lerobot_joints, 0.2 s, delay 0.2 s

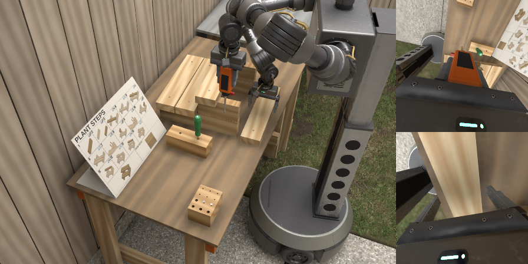R joints 81 -6 -127 120 -62 -25 -46, 283 -53 61, 0 0 -100, 98 -19 0, 110. L joints 141 40 -120 124 -74 34 65, 425 290 449, 1 0 -100, 97 -23 1, 42. Torso joints 802. Base. Camera 321 1453 1338, 12 -70 -70, -98 -17 0
{"right_j1.pos": 81.5, "right_j2.pos": -6.2, "right_j3.pos": -127.5, "right_j4.pos": 120.3, "right_j5.pos": -61.5, "right_j6.pos": -25.1, "right_j7.pos": -46.2, "right_grip.pos": 100, "left_j1.pos": 141.5, "left_j2.pos": 40.3, "left_j3.pos": -120.3, "left_j4.pos": 123.6, "left_j5.pos": -73.8, "left_j6.pos": 34.0, "left_j7.pos": 64.8, "left_grip.pos": 38, "t1.pos": 802.1, "forward.pos": 0.0, "left.pos": 0.0, "turn_left.pos": 0.0}

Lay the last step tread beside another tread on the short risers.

{"right_j1.pos": 76.0, "right_j2.pos": -4.2, "right_j3.pos": -127.0, "right_j4.pos": 115.9, "right_j5.pos": -62.8, "right_j6.pos": -27.7, "right_j7.pos": -51.0, "right_grip.pos": 100, "left_j1.pos": 141.6, "left_j2.pos": 40.3, "left_j3.pos": -120.3, "left_j4.pos": 123.5, "left_j5.pos": -73.9, "left_j6.pos": 34.1, "left_j7.pos": 64.7, "left_grip.pos": 23, "t1.pos": 801.7, "forward.pos": 0.0, "left.pos": 0.0, "turn_left.pos": 0.0}
